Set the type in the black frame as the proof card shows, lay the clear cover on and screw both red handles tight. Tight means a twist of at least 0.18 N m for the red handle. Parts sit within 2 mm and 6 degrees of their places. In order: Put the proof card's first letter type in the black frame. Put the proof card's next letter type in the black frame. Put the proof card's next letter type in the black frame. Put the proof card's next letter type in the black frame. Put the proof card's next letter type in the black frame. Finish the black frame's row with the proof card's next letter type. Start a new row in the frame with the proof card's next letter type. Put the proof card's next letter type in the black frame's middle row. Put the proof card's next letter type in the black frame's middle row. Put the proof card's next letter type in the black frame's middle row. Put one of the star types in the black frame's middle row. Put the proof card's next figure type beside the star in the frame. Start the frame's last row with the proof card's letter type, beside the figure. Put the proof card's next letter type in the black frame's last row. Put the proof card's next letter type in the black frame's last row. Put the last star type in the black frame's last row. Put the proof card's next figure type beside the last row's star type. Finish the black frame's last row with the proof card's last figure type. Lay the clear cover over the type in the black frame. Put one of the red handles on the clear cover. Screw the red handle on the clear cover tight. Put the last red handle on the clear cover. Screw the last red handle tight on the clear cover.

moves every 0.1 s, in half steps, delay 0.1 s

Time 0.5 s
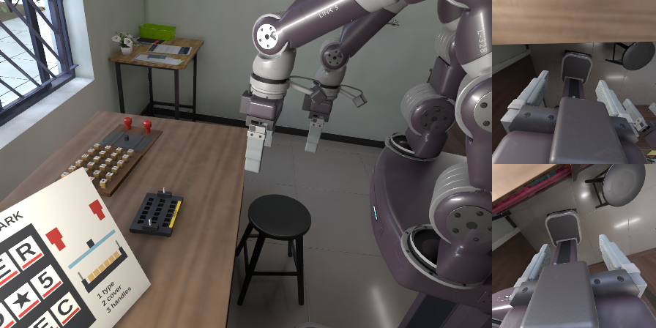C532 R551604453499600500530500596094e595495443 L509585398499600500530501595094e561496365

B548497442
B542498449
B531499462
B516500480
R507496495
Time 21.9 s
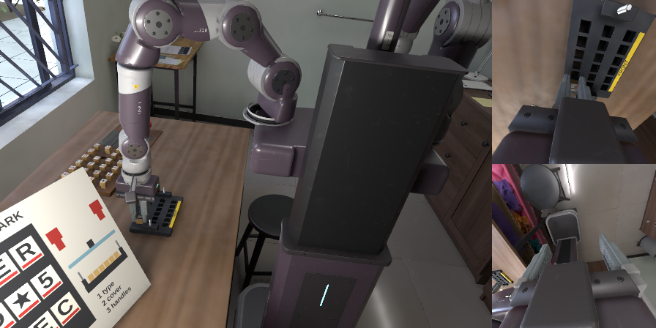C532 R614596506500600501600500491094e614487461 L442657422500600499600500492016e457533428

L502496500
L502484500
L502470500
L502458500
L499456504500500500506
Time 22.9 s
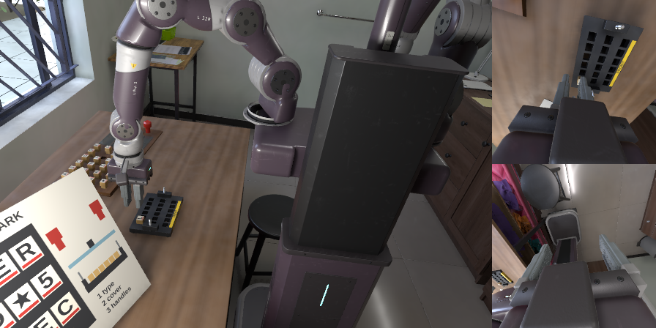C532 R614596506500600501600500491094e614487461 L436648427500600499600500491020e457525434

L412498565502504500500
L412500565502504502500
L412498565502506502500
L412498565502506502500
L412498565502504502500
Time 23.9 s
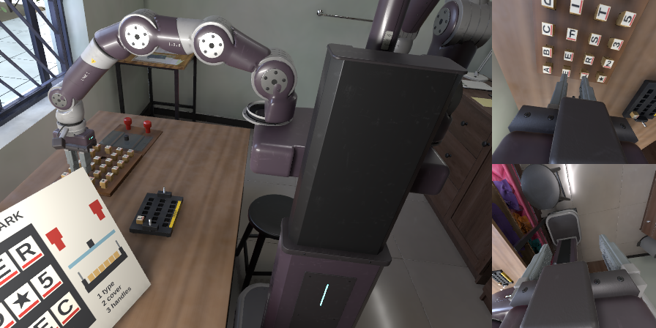C532 R614596506500600501600500491094e615487461 L389648459500600499599499483026e443549457

L493510507
L498508502
L500506500
hold
L502502498
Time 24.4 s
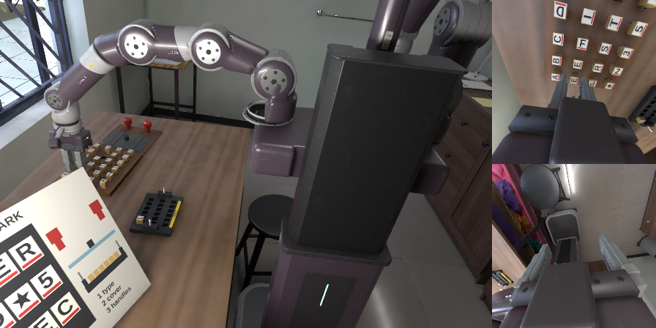C532 R614596506500600501600500491094e615487461 L387650461500600499599500483026e442552457

hold
hold
hold
L504502501
L506510499
L506518499
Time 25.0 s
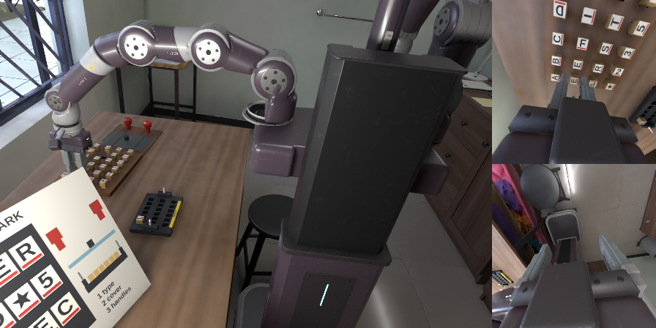C532 R614596506500600501600500491094e615487461 L387651461500600499599500483026e442553457

L504520499
L502516498
L500510500
L502504500
hold
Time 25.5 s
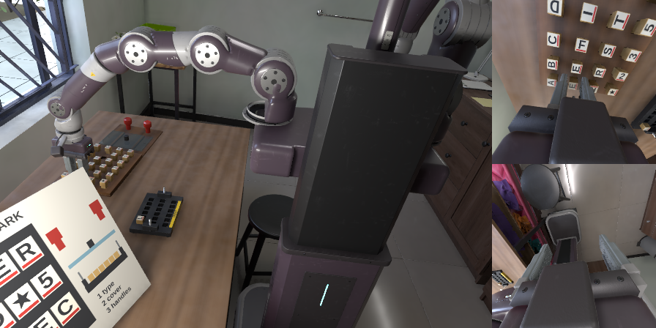C532 R614596506500600501600500491094e615487461 L387656461500600499599500483026e442556457

L502498498502500500488
hold
hold
L502498500
L502490500
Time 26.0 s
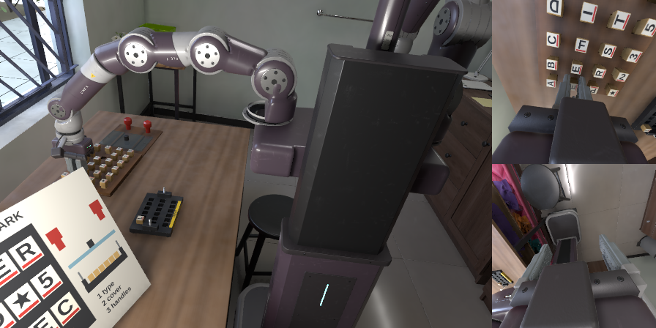C532 R614596506500600501600500491094e615487461 L387656460500600500599500483016e442556457

L502474500500500500497
L502456500
L502440498
L509442496
L518460489
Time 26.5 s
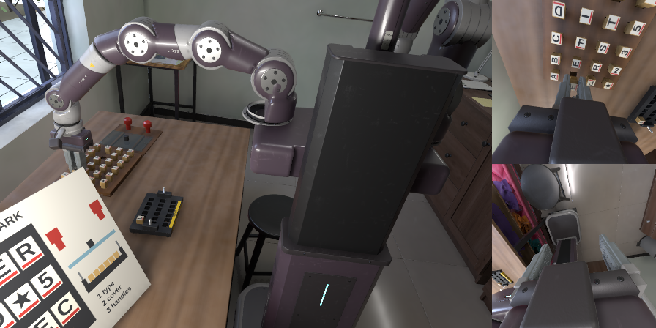C532 R614596506500600501600500491094e615487461 L387648461499600500599501483016e443549457

L534480480
L553492467
L571496457498498498500
L585496449498496498500
L592496444498496500500
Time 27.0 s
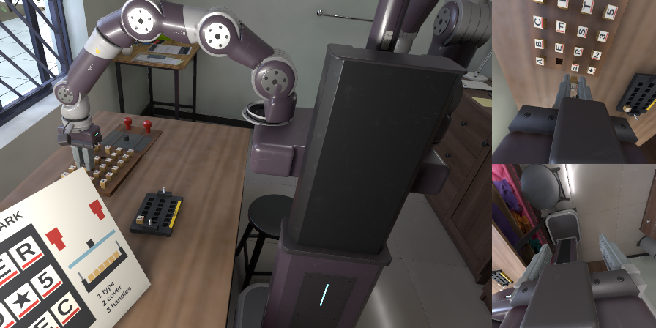C532 R614596506500600501600500491094e614487461 L401642452500600500599500484016e449533451

L595498441500496500500
L594498443500496498500
L594498443498494498500
L592498444
L587498447498496498500
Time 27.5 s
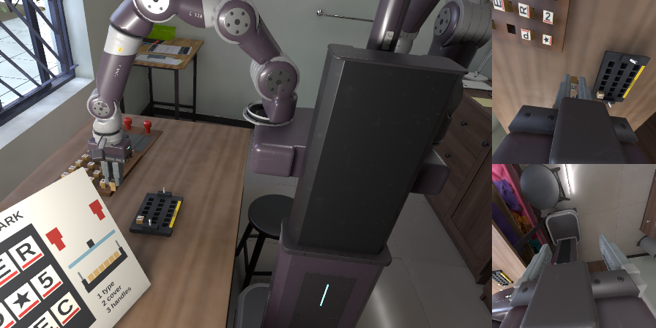C532 R614596506500600501600500491094e614487461 L424642439499600500599501488016e456524443

L574498455498496498500
L557498466
L541502477498498498500
L525510486
L514520492500498500500
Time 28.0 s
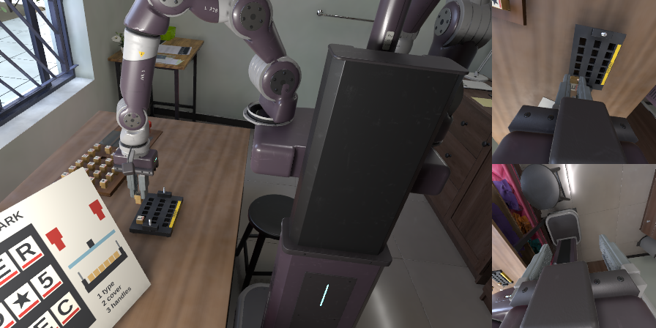C532 R614596506500600501600500491094e614487461 L442642428500600500600500490016e462519434

L505528497
L502528500
L502520500
L502510500
hold
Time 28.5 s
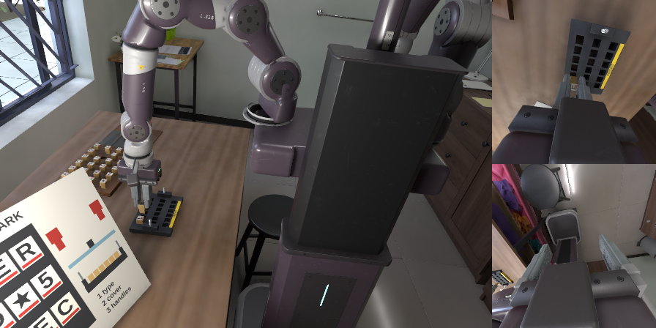C532 R614596506500600501600500491094e614487461 L443649427500600500600500491016e459525432

L502500500
hold
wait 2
L502500500
L502502498
L500506498498500498500
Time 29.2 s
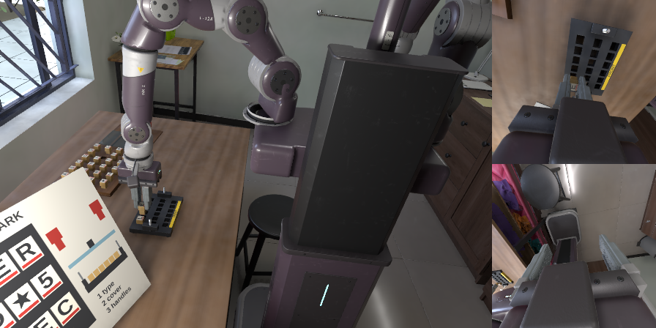C532 R614596506500600501600500491094e614487461 L443650427500600500600500491016e459526432

L500510500
L500514500
L502518500
L504520501
L502520500
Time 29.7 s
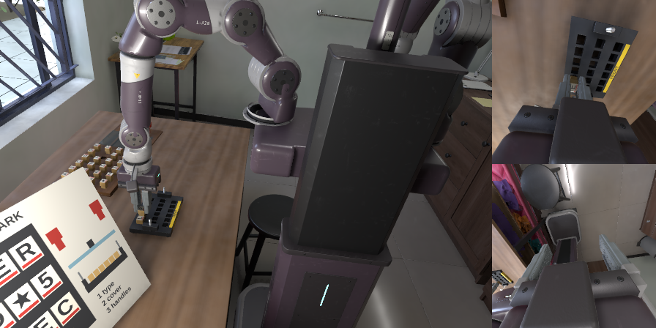C532 R614596506500600501600500491094e614487461 L443654427502600499600498491016e457530432

L502516500
L502508500
hold
hold
hold
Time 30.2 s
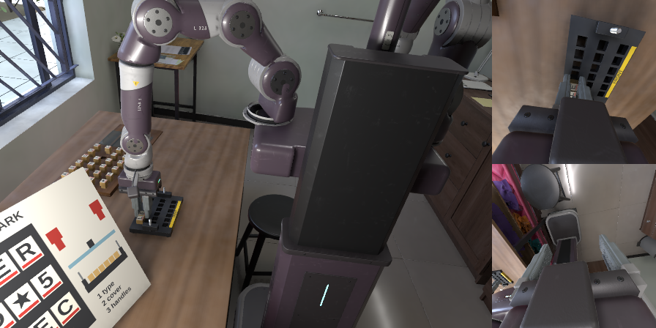C532 R614596506500600501600500491094e614487461 L443657427501600499600499491016e456533432

L502498500500500500504
hold
hold
L502498500
L502492500
L502476500
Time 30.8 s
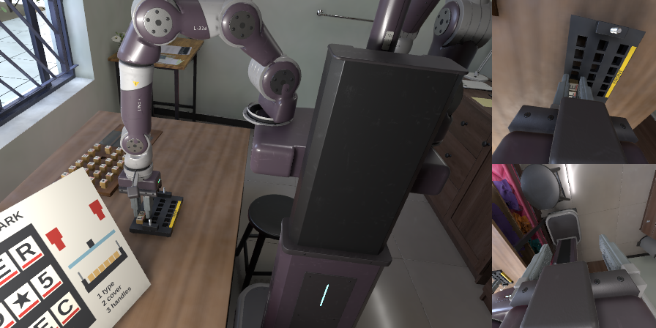C532 R614596506500600501600500491094e614487461 L443657427501600499600499491020e456532432

L502462500
L502456502
L497460507500500500506
L491478517
L480492531502502500500
